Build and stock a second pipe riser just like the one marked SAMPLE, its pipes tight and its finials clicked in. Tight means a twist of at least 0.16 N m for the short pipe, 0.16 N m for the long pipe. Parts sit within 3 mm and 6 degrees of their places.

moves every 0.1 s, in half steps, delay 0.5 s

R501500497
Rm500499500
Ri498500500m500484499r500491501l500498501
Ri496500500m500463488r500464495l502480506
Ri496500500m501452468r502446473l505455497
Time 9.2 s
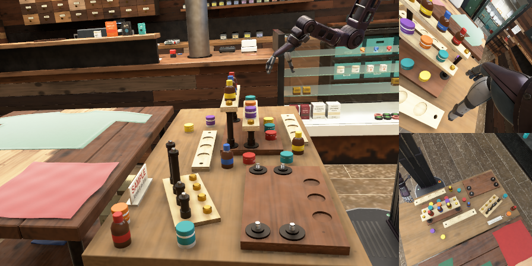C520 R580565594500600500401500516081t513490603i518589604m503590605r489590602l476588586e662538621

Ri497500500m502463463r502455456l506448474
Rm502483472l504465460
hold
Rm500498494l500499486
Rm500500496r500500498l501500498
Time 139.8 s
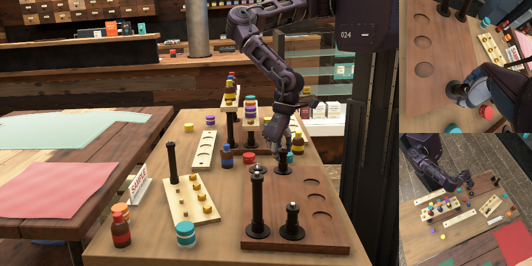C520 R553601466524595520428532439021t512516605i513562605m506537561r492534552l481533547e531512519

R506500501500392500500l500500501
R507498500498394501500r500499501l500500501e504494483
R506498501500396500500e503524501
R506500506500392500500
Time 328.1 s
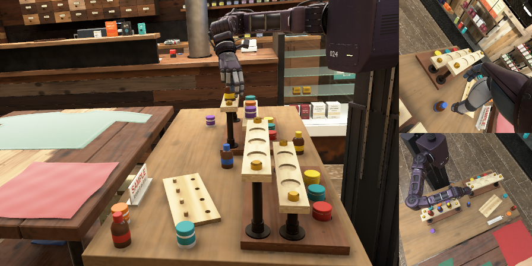C520 R521560497499600499514499401062t513502604i520577605m505577605r492534556l482533550e534514581

R472518607500520500500
R475520607502518499500
R480522609503518501500
R485526608503518501500
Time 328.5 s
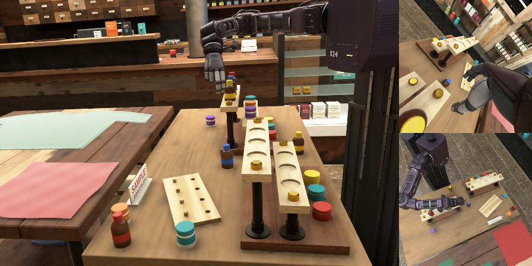C520 R510562519499600500501500400062t513502604i520577605m505577605r492534556l482533550e544515595

R488528606500518500500
R493530606500518500500
R497536605502518499500e537502517
R500542603502516499500e529504513
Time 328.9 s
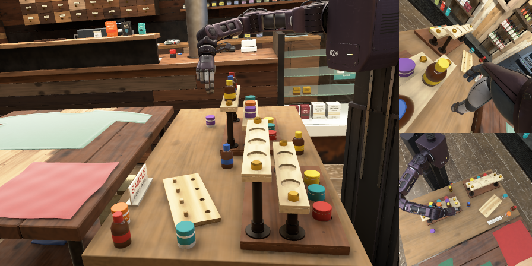C520 R504566542500600499487499401062t513502604i520577605m505577605r492534556l482533550e555515604

R503550599502516499500e521506508
R507556595501516502500e512504504
R508566585501514502500e499506498
R508574573502510499500e486510492
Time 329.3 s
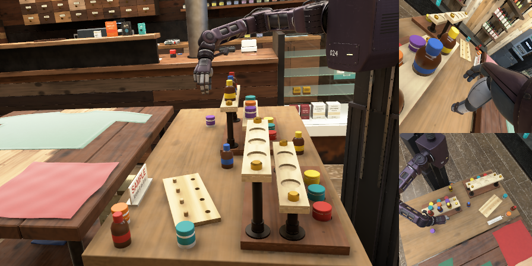C520 R502572562499600499476499403062t513502604i520577605m505577605r492534556l482533550e565514610

R507578552502508499500
R504576533
R502562515
R501548506503502501500
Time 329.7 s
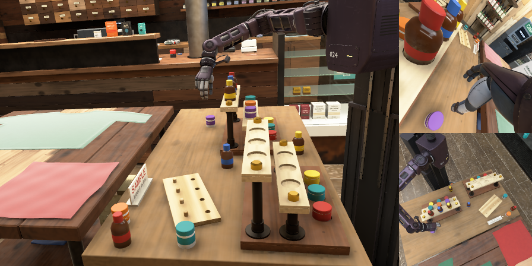C520 R502584585500600499463499407062t513502604i520577605m505577605r492534556l482533550e569515612

R503528501
hold
hold
hold
